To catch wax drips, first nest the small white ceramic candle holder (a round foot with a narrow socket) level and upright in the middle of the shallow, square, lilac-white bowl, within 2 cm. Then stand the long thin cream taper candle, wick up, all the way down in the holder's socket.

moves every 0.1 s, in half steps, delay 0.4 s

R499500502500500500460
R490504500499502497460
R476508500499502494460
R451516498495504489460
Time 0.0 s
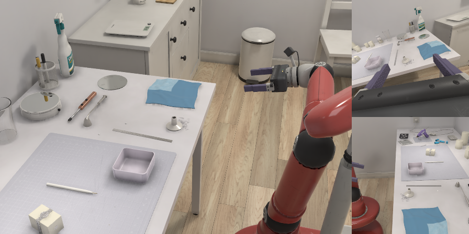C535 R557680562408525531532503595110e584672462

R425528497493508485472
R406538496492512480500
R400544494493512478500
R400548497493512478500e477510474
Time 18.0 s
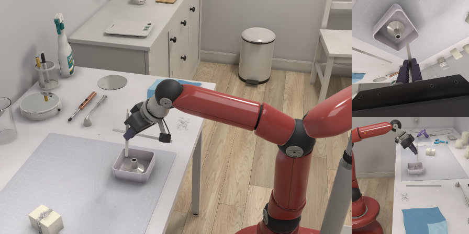C535 R463693503447580528445492417008e576670470

R502500501500500500500
hold
hold
R502504501
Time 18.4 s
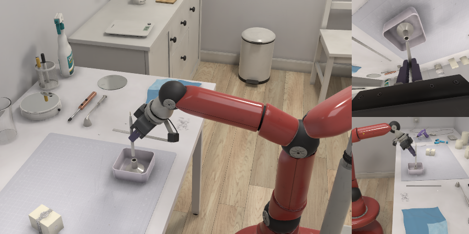C535 R464695504448581528451498413008e577670469

R500510500
R500512500
R502512501
hold
R502502501
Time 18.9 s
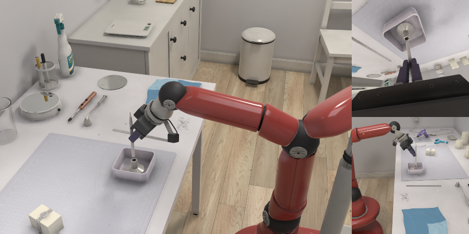C535 R464696504448581528451498413008e577670469

hold
hold
hold
R503500499
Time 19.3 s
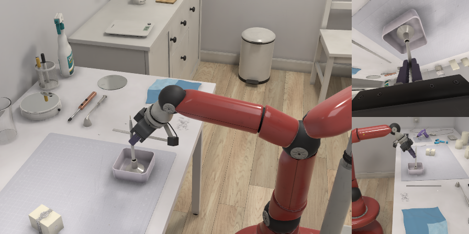C535 R464698504448581528451498413008e578670469

R503502499
R504506501
R503508502
R502510501
R502512501
R502498501
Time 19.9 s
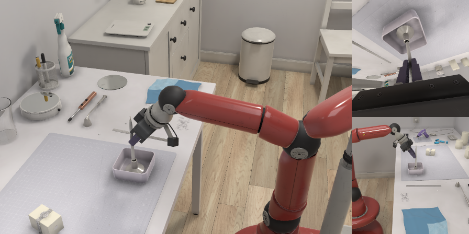C535 R464699503448581528451498413008e578670468

hold
hold
hold
hold
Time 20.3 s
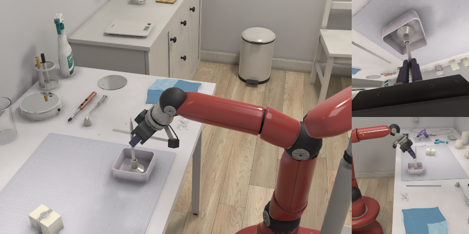C535 R464699503447580528451498413008e578671468

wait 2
R503498502
R503496502
R504500501
R504504501
R502508501
R502510501
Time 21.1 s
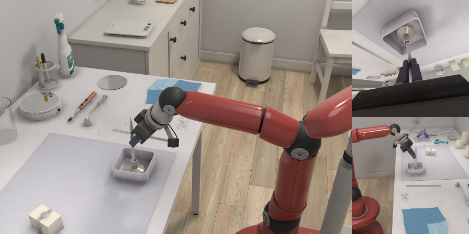C535 R464699503448581528451498413008e578670468

R502510501
R502510501
R502510501
R502510501
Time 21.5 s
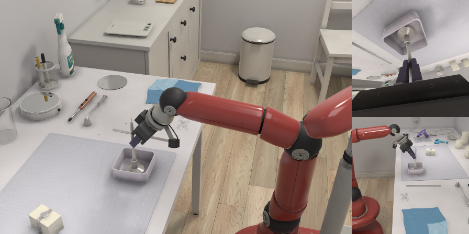C535 R465701503448581528451498413008e578671468

R503510499
R503510499
R502510501
R503510502
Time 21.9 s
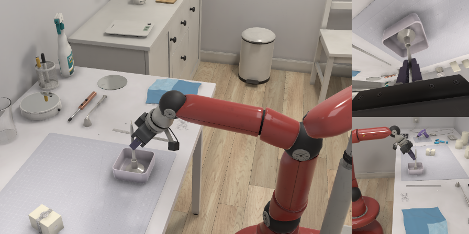C535 R464703503448581528451498413008e579671467

R503510502
R502510501
R502508501
R502500501
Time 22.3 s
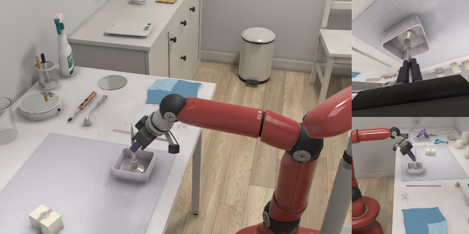C535 R465705503448581528451498413008e579671467

hold
R501500503
hold
hold
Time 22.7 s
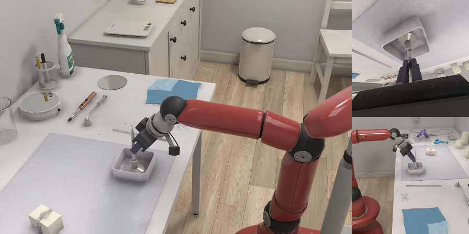C535 R465706503447580528451498413008e579671466

hold
R501500503500500500532
hold
hold
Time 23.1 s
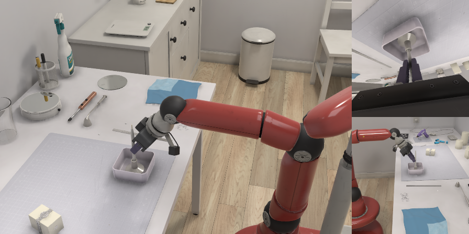C535 R465706503448581527451498413008e579671467

hold
hold
Re503498507
Re506496519
Re506494526
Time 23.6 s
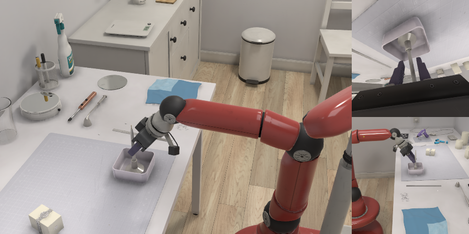C535 R465707503448581527451498413040e579671467

Re506496526
Re505496525
R503498499e505496521
R509496497e509498508
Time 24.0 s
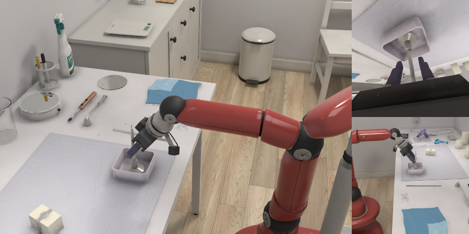C535 R465707503448581527451498413040e580670470

R517494493e515502493
R531488487e524504475
R542482481
R550476476
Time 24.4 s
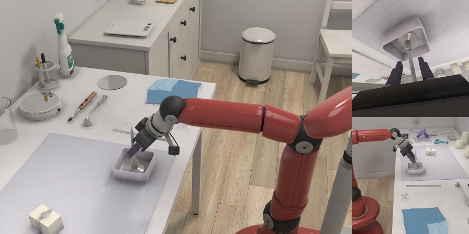C535 R465706503448581527451498413040e581669474

R553472473e542510471
R553468473e545508487
R550468476e542506500
R537476484e532504500
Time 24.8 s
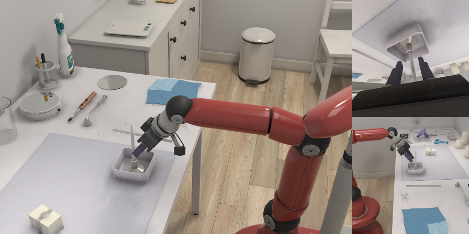C535 R471704500448581527451498413040e588671467

R524484490
R511492495
hold
hold
